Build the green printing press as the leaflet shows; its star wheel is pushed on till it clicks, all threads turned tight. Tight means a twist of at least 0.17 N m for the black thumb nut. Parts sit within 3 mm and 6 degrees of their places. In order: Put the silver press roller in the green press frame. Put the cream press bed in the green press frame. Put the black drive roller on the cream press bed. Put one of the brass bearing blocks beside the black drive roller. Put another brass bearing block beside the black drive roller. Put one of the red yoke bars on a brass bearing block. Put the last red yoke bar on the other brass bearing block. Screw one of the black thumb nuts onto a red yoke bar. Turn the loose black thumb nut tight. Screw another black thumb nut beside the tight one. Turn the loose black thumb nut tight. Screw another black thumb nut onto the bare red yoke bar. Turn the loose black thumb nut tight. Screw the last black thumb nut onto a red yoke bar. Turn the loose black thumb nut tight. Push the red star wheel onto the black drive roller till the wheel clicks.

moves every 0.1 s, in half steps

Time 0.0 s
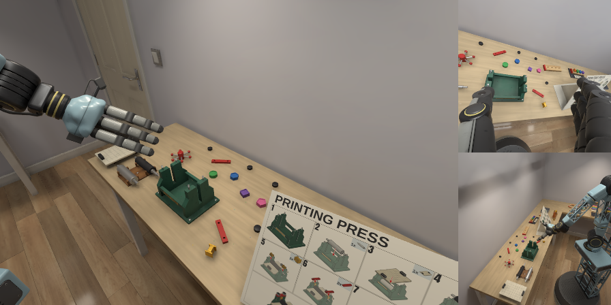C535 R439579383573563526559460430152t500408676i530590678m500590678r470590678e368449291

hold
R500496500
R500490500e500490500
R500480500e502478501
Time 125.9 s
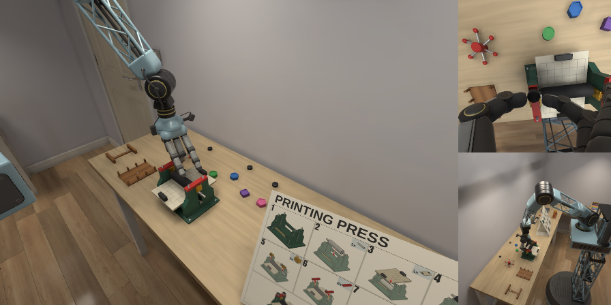C535 R447626427500600501566501425025t500475658i530625657m500523660r470623659e388458416

R500500500500412500500
R499500501500410500500
R501500501500408500500
R503500500500406500500
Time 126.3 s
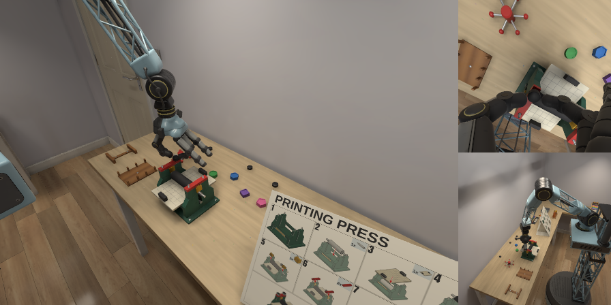C535 R447626427500600500599500483025t500475658i530625657m500523660r470623659e396454413

R500500500500404500500e541484482
R500498500500402500500
R500500500500398500500
R500500500500392500500
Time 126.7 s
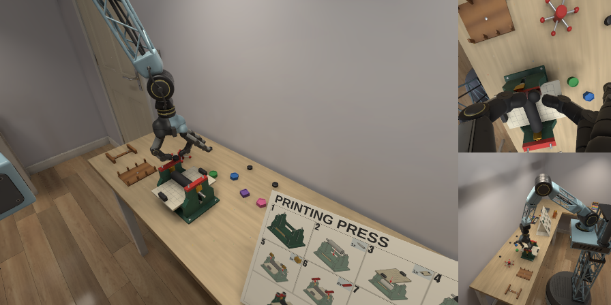C535 R447626427500600500584500555025t500475658i530625657m500523660r470623659e406451409

R500500500500388500500
R497500500500386500500
R499500501500386500500
R500500500500386500500e539494482
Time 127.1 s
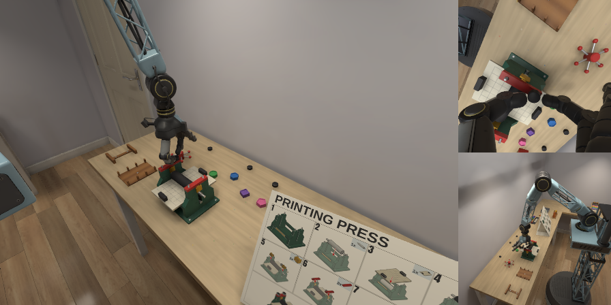C535 R446626428500600500513500599025t500475658i530625657m500523660r470623659e417448404

R499498499499386501500t500501499m500499500r500502498
R496500499499386501500t500505499m500496500
R499500499500390500500t500505500m500495500
R501500499500426500500m500495500
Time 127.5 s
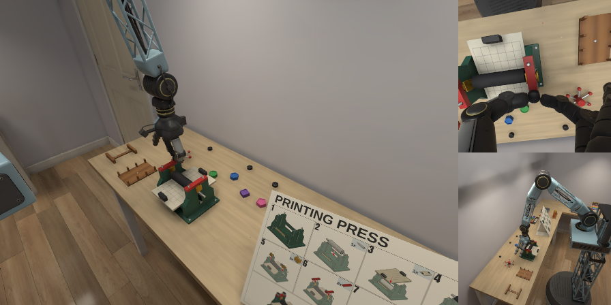C535 R446626427500600500437500577018t500478658i530625657m500519660r470622660e425447400

R500500500500470500500t500499500m500495500
Rt500499500m500499500
R500500500t500502498i500497503m500496498r500501499
R501500499500504500500t500506497i500493506m500493496r500497502
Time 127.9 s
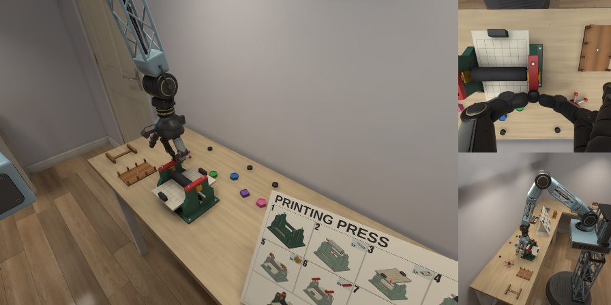C535 R446626428500600500432500573016t500478658i530624658m500517660r470621660e426447399

R501500499500540500500t500507496i500493506m500490494r500493506
R501500499500584500500i500492506r500492506
R503500500500610500500t500508497i500492506m500488494r500494504
R503500500500616500500i500492506r500495503e457506522
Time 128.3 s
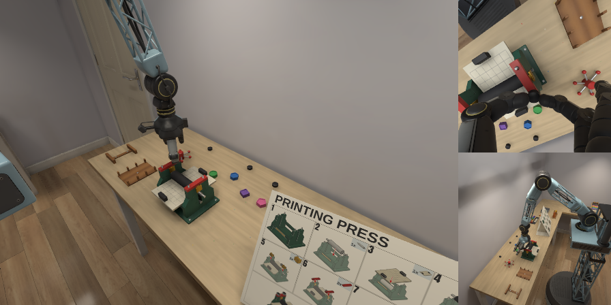C535 R446626428500600500488500599016t500478658i530614666m500518660r470611668e422447402

R501500499500614500500i500492505r500494504
R501500499500614500500i500492505r500492505
R501500499500614500500t500507496i500492505
R501500499500614500500i500492505e443514527
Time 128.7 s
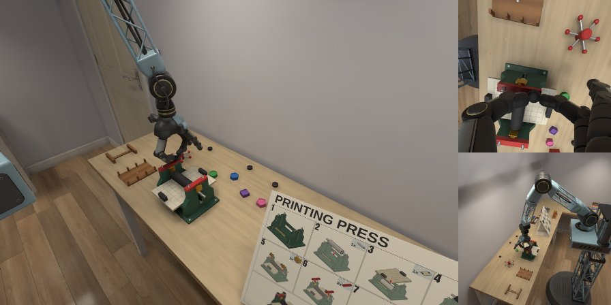C535 R446626428499600500567501574016t500479658i530604672m500518660r470603673e412449406

R501500499499610499500i500492504r500497501
R501500499499606499500
R501500499501600499500i500496502r500497501
R501500499501596499500i500496502r500496502
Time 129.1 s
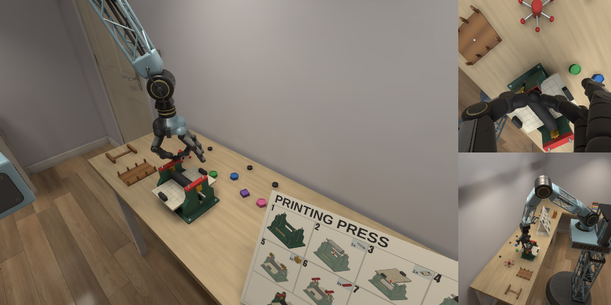C535 R447626427499600501600501506016t500478658i530597675m500517660r470600674e401452411

R501500499500594500500r500495502e449522519
R500500497500594500500
R500500497499592499500
R500500497500590500500
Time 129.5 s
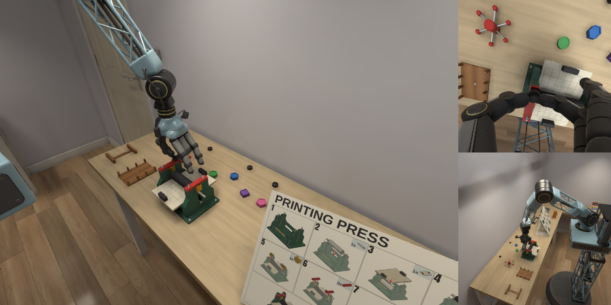C535 R447626427500600501580501441016t500478658i530595677m500517660r470595676e391457415

R499500499500588500500e462520515
R499500499500586500500
R499500499500586500500
R499500499500586500500e467520509
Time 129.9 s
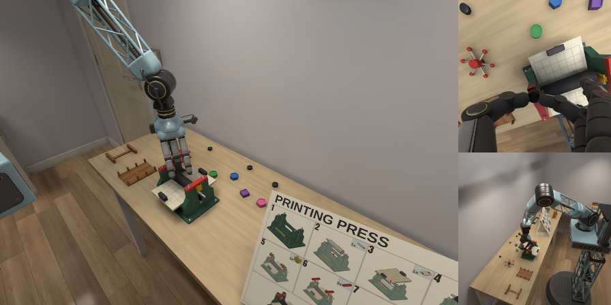C535 R446627427500600501535501406016t500478658i530595677m500517660r470595676e385460417

R499500499499584501500
R500500500500584500500
R500500500500584500500e472518508
R499500501500584500500
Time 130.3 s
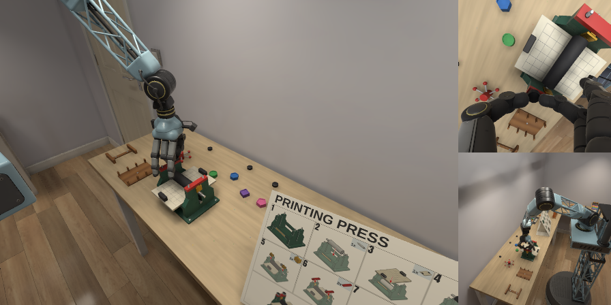C535 R446627427500600501466501406016t500478658i530595677m500517660r470595676e378464419

R499500501500584500500
R499500501500584500500e472520508
R499500501500582500500e460530511
R499500501500582500500e449544513
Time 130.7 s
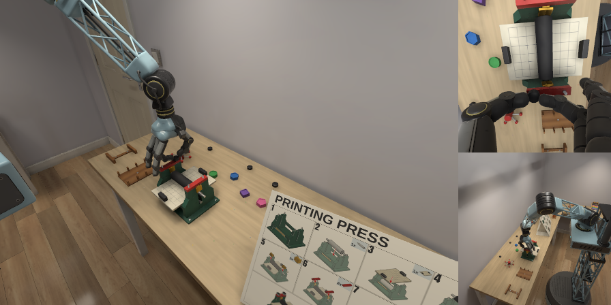C535 R446627427500600501418501443016t500478658i530595677m500517660r470595676e372469421

R500500503500574500500t500505498m500492496e450546512
R501500501500548500500t500501499m500498499
R501500501500522500500t500499500m500501500
R501500501500508500500
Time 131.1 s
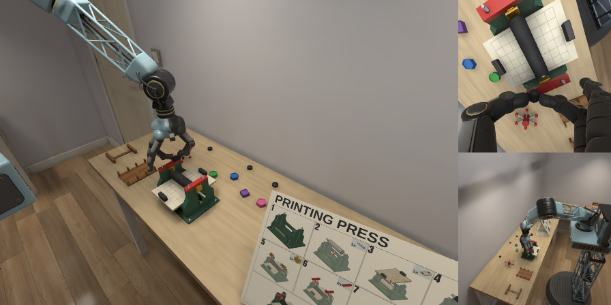C535 R446627427500600500404500472017t500478658i530595677m500518660r470595676e366474422

R500500500t500498500m500501500
Rt500498500m500501500e496504501
Rt500496500i500509496m500504500r500508496
Rt500498500i500517491r500516491
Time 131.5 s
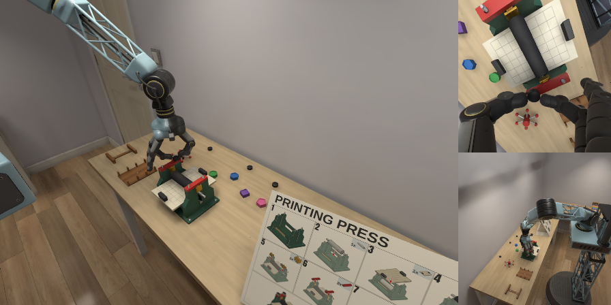C535 R446627427500600500404501472020t500476658i530596676m500519660r470597675e365475422

Ri500517490r500517490
R501500499500484500500i500514490r500516490
R501500499500452500500i500513491r500513491e535470494
R500500497500428500500i500512491r500511492e577438482
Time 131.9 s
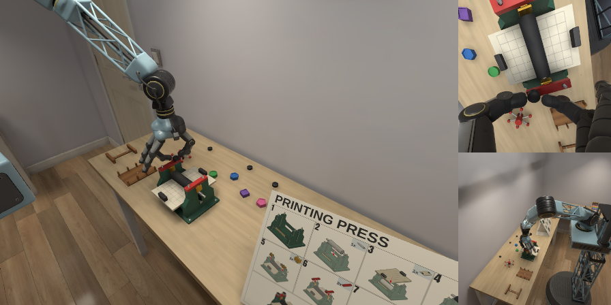C535 R446627427500600501413501451024t500475658i530618662m500522660r470619662e368472422

R501498499500420500500r500507494
R503498500500418500500i500504496
R499498501500416500500r500501499
R500500500500416500500i500501499r500504496
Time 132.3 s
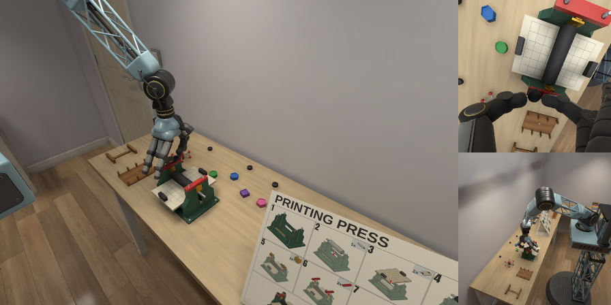C535 R446627427500600501458501409024t500475658i530623658m500522660r470621660e379464419

R503500497500416500500
R501500499500416500500r500504496
R500500500500416500500r500504496e526486492
R500500500500414500500
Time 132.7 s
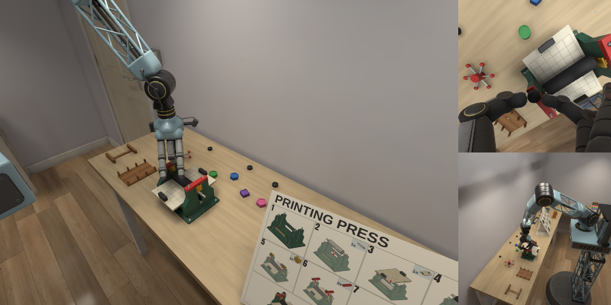C535 R446627427500600501520501402024t500475658i530625657m500522660r470622660e385460417

R501498499500412500500
R501498499500410500500
R501500501500410500500
R501500501500408500500e534484489
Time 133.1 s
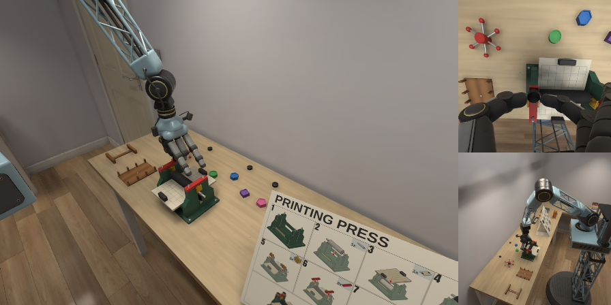C535 R447627427500600501577501436024t500475658i530625657m500522660r470622660e394455414

R500500500500408500500
R500500500500406500500
R500500500500402500500
R500500500500400500500
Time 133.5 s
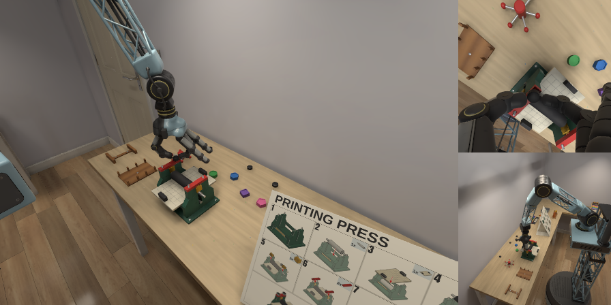C535 R447627427500600500600500502024t500475658i530625657m500522660r470622660e403452411

R500500500500398500500
R500498503500394500500
R500498500500390500500
R499500499500388500500
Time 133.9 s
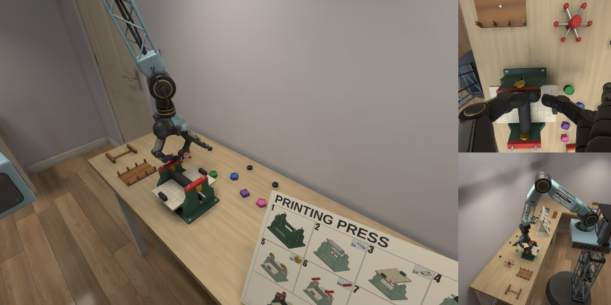C535 R447627427500600500567500574024t500475658i530625657m500522660r470622660e414449406

R497500500499388501500e540494481
R499500501499388501500
R499500501500388500500
R500500500500388500500t500503500m500497500r500503497
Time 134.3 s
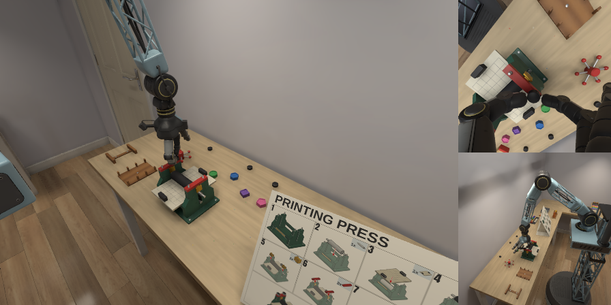C535 R446627428500600500489500599024t500475658i530625657m500522660r470622660e422447402

R500500497500388500500t500505500m500494500
R499500499500404500500t500505500e527498485
R499500499500448500500t500504500m500494500
Rt500500499m500497498
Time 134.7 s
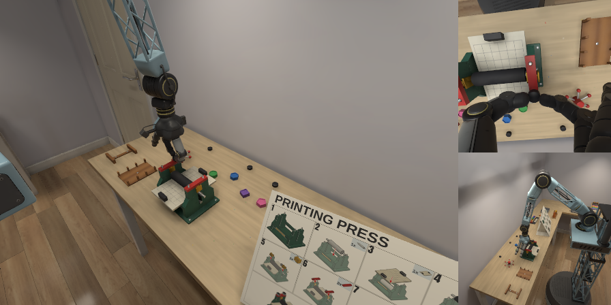C535 R446626428500600500439500579016t500478659i530625657m500518661r470621660e428447399

Rt500502498i500497503m500494497r500502498
Rt500503498i500495504m500494497r500501499
Rr500500499
Rt500504498m500494498r500501499
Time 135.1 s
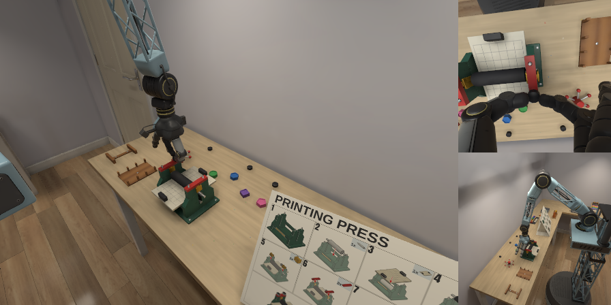C535 R446627428500600500439500579016t500478658i530620661m500517660r470619662e428447399

Ri500496503m500493497r500501499
Rt500505498i500495504m500492497r500502498
hold
Rt500506497i500496503m500491496r500502499
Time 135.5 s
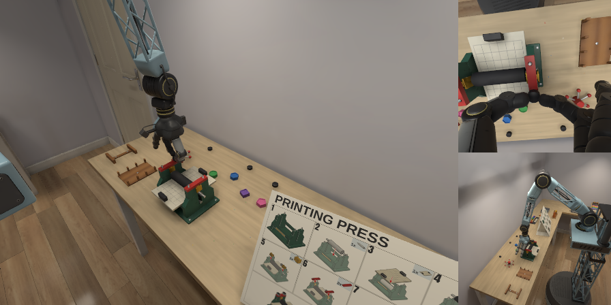C535 R446626428500600500439500579016t500478658i530615665m500517660r470615665e428447399

hold
Rt500507496i500497502m500489495r500502498
Ri500497502m500488494
Ri500497502r500497502
R500500500500502500500t500508496i500497502m500487494r500494504
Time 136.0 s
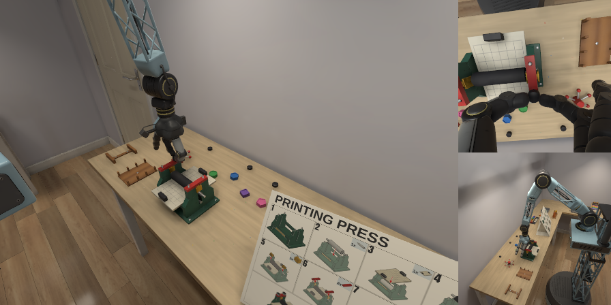C535 R446627428500600500439500579015t500478658i530612667m500517660r470617664e428447399

R501500499500536500500
R501500499500578500500t500509495i500497502m500485493r500494504
R501502499500604500500i500497502m500484492r500495503
R501502499500610500500t500510494i500496502r500495503e464504521
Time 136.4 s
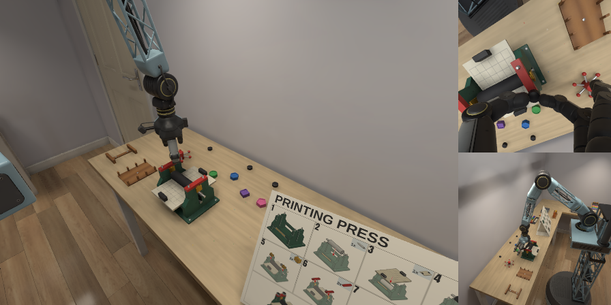C535 R446627428500600500483500598015t500479658i530609669m500517660r470609668e424447401

R501502499500610500500
R501502499500610500500i500497502m500482491r500497502
R501500499500610500500t500511493i500498501m500482490r500497502e456508520
R503500497500608500500
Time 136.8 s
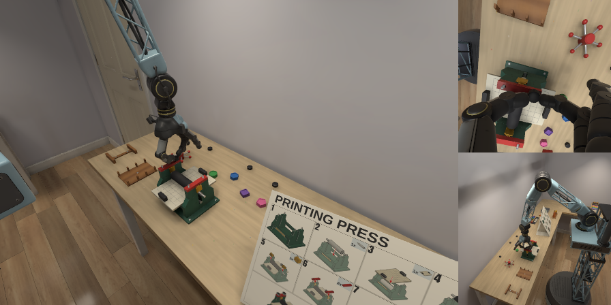C535 R446627428499600500560500580015t500479658i530605671m500517660r470605671e416448405

R501500496500608500500t500512493i500497502m500480489r500497502
R501500496500610500500e446514524
R501500496499608499500t500513492i500497502m500479488r500497502
R500502497499604499500
